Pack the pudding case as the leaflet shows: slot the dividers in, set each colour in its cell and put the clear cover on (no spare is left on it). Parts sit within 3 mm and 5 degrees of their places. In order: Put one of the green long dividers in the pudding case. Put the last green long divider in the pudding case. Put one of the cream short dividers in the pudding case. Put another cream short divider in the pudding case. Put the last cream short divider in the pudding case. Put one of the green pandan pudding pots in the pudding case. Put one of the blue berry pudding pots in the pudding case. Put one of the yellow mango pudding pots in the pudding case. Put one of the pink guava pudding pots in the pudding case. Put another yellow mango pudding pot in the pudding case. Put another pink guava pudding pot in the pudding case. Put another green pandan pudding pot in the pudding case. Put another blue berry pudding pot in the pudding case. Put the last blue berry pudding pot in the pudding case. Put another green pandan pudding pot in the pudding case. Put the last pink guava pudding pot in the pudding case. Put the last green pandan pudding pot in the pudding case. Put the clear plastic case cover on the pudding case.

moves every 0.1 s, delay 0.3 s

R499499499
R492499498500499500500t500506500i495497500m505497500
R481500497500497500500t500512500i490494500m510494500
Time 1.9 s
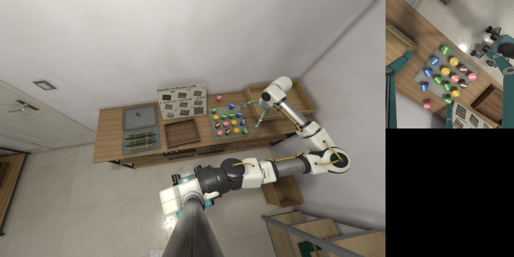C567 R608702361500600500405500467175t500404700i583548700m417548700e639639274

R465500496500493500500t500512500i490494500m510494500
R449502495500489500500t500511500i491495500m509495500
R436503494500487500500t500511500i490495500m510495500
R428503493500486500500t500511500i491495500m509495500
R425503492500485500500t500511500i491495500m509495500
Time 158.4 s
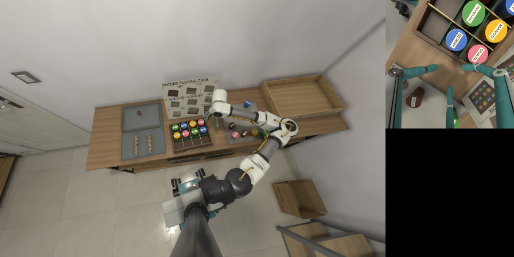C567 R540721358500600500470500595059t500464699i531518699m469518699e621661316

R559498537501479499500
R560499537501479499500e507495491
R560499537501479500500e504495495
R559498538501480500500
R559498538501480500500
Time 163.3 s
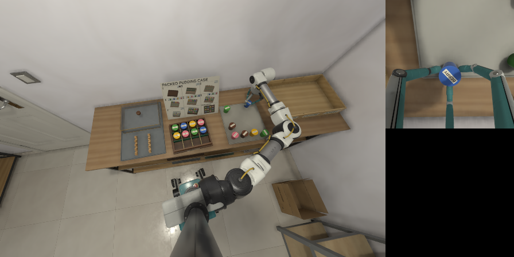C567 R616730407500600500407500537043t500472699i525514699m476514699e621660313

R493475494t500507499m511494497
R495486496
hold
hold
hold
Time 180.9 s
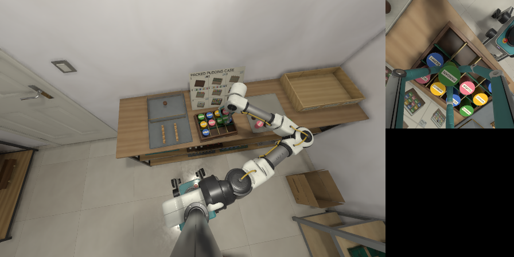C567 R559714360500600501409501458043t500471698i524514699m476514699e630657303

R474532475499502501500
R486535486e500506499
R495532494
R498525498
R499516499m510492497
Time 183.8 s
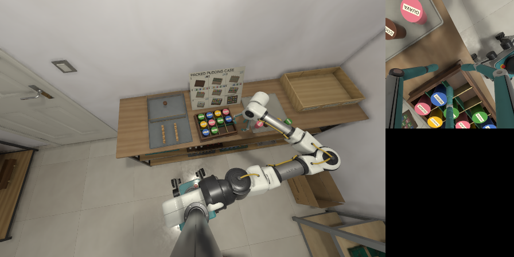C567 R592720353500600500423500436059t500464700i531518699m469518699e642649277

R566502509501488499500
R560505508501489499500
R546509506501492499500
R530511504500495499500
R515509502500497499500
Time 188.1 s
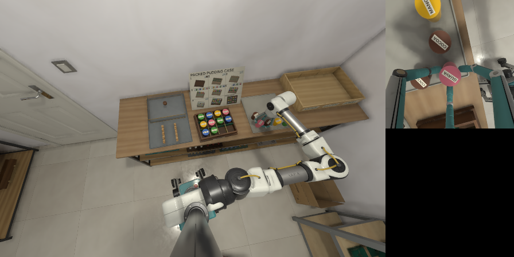C567 R629726360500600501439500420044t500472699i525514699m475515699e643647267

R495490498t500506499i492496498m508496498
Rt500505499m507496498
Ri493496498m506496498
Rt500504499i493497498
hold
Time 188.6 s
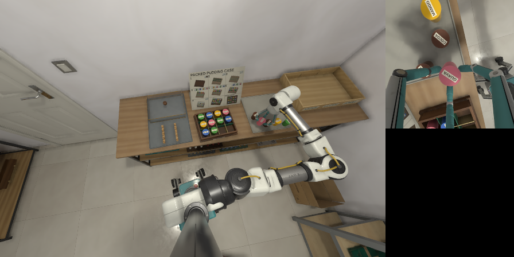C567 R627716359500600500440500420044t500472699i525514699m475515699e643648268

R494496498501501500500t500505499i493496498m507496498
R485492497501502500500t500506499i492495498m509495498
R470489495501505500500t500507499i491495498
R454491492500509500500
R441494490500513500500t500506499
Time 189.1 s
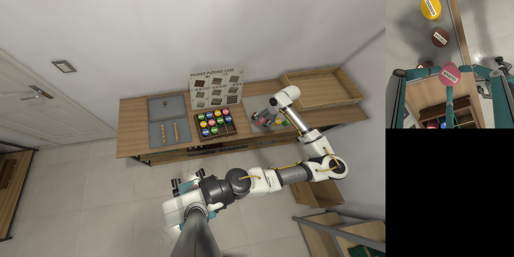C567 R626716359500600500439500421044t500472699i525514699m475514699e643648268

R433497488500516500500t500505499i493495498m508496498
R429498488500518500500i493496498m507497498
R428498487500518500500t500504499i494496499
R427499488500518501500m506497499
R428499487500518501500m506496499
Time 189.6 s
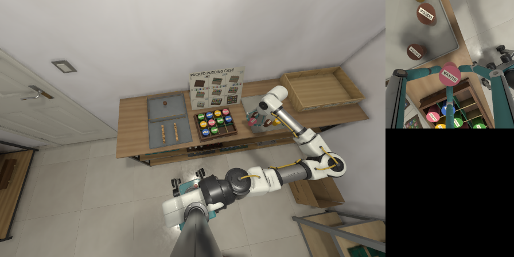C567 R609714357500600500430501429044t500472699i525514699m475514699e642648270

R428499487500519501500i493496498
R428498487499519501500
R431505488499517501500
R439516490500515500500
R454527491500512500500
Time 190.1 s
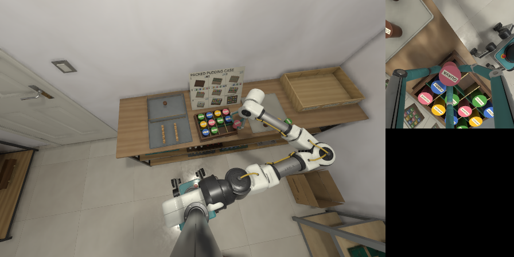C567 R581714352501600501414501449045t500472699i525514700m475515699e640651282

R473534494
R488534496
R496530498
R499521498
R499511499
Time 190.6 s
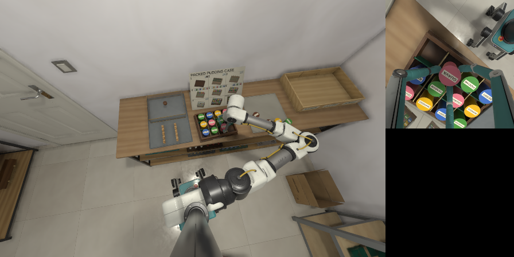C567 R559721348501600500406501467045t500472699i525514699m475515699e634657297

hold
hold
hold
Rt500502499i497499499m503498499
Rt500500501i500500501m500500501
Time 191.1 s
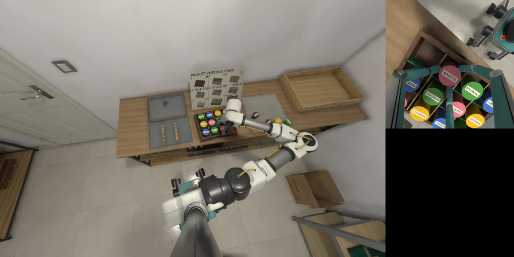C567 R558729349500600500405500467044t500472699i525514699m475514699e634658297

R499498499t500499500i501500500m499501500
R499496499t500499500i501501500m499501500
R500486499t500498500i502501500m498501500
R503477499t500497500i502501500m497501500
R519473501t500495500i504503500m495503500
R537475503
R555483505500501500500t500497500
R565490506e519483454
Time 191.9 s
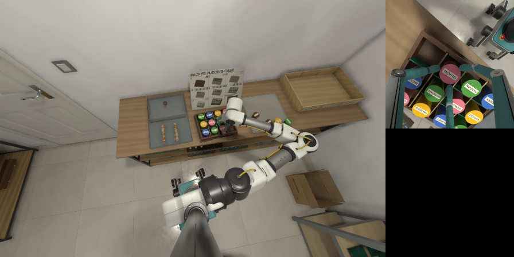C567 R559726348500600500405500467052t500468699i528516700m472516700e634658296

R570495507e516486455
R572498508500501500500
R573498508
R573499507
R573498507500501499500
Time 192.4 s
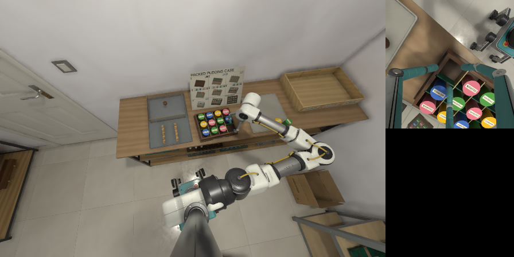C567 R582720351500600500405500468059t500464699i531518700m468518700e640651282

R572498507
R572498508501501499500
R573498507501501499500e502498487
R573498507
R573498507501501499500
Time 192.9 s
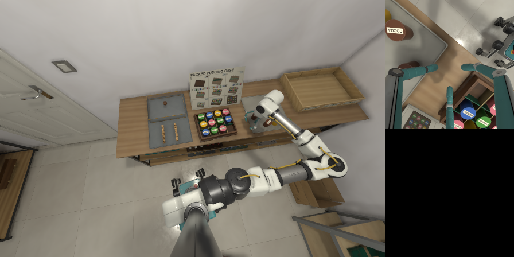C567 R611720355499600500405499469059t500464699i531518700m468518700e643647270

R572499507500501499500
R572499508500502499500
R572498508
R572498508
R572498507
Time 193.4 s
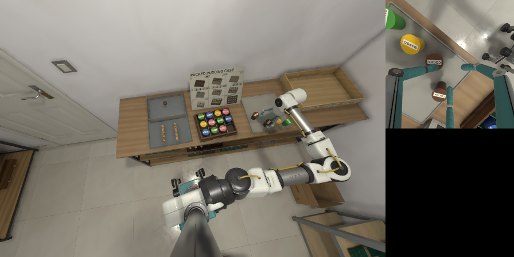C567 R640720359499600500404499470059t500464699i531518700m468518700e643646266

R571499507501501499500
R569501507
R563504506
R548509504500501499500
R532512502
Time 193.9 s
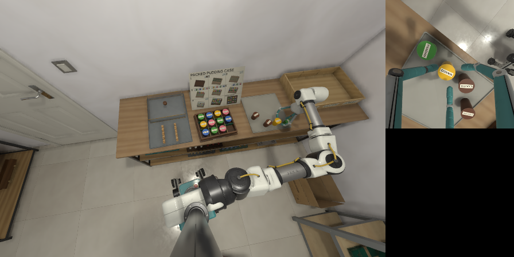C567 R669720363499600500404499472059t500464699i531518700m468518700e642648272

R516509500
hold
hold
R499499498
hold
